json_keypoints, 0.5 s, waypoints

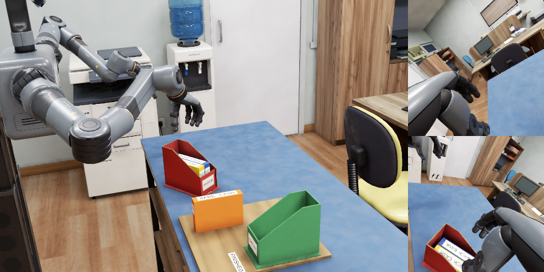R 508 -126 249, -10 13 -99, 79 61 0, 55, tips 17 11 124, 27 83 125, 6 83 125, -16 83 121. L 514 295 252, 32 8 -94, -91 -24 -33, 51, tips 17 -13 124, 27 -81 125, 6 -81 125, -16 -81 121. Base. Camera 217 -1538 765, 23 90 -36, 96 -27 -6
{"right": {"points": [520.2, -141.7, 367.3, 478.5, -148.7, 248.9, 538.3, -103.0, 249.1], "thumb": [16.8, 10.9, 123.5], "index": [26.8, 82.6, 124.8], "middle": [5.6, 82.6, 124.8], "ring": [-15.8, 83.0, 120.8]}, "left": {"points": [475.4, 285.6, 364.9, 481.6, 286.6, 239.9, 546.6, 303.7, 263.5], "thumb": [16.9, -13.1, 124.0], "index": [26.6, -80.7, 125.2], "middle": [5.6, -80.9, 124.8], "ring": [-15.6, -81.0, 120.7]}, "base": [0.0, 0.0, 0.000]}

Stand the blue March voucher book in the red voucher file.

{"right": {"points": [497.8, -148.0, 388.8, 451.7, -155.7, 270.9, 516.9, -105.8, 270.7], "thumb": [16.9, 7.4, 123.4], "index": [27.0, 85.6, 124.9], "middle": [5.6, 86.6, 124.8], "ring": [-16.0, 86.3, 120.7]}, "left": {"points": [474.2, 285.0, 365.5, 480.8, 286.1, 240.6, 545.6, 303.1, 264.4], "thumb": [17.0, -13.3, 123.9], "index": [27.1, -80.7, 125.2], "middle": [5.6, -80.6, 124.7], "ring": [-15.6, -81.2, 120.7]}}
